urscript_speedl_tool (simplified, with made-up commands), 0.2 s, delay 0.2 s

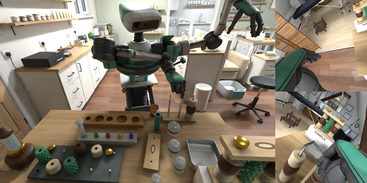R 214 373 573, 18 93 -32, 21 -35 -91, 0, tips 21 44 80, 17 51 125, 6 43 74, -10 40 66, -23 38 60. L 495 98 700, 0 100 0, -45 0 89, 96, tips 15 12 123, 21 -106 124, 4 -106 125, -13 -107 122, -28 -104 102. Base. Camera 530, -1 51 86, 100 2 0

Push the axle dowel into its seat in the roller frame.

right: speedl(in_tool([-0.002, -0.008, 0.001, 0.00, 0.00, 0.00]), a=5)
right: rq_move(255)
right: set_thumb([0.000, 0.000, 0.000])
right: set_index([0.000, 0.000, 0.000])
right: set_middle([0.000, 0.000, 0.000])
right: set_ring([0.000, 0.000, 0.000])
right: set_little([0.000, 0.000, 0.000])
left: speedl(in_tool([0.000, 0.000, 0.000, 0.00, 0.00, 0.00]), a=5)
left: rq_move(0)
left: set_thumb([0.000, 0.000, 0.000])
left: set_index([0.000, 0.000, 0.000])
left: set_middle([0.000, 0.000, 0.000])
left: set_ring([0.000, 0.000, 0.000])
left: set_little([0.000, 0.000, 0.000])
set_base([0.000, 0.000, 0.00])
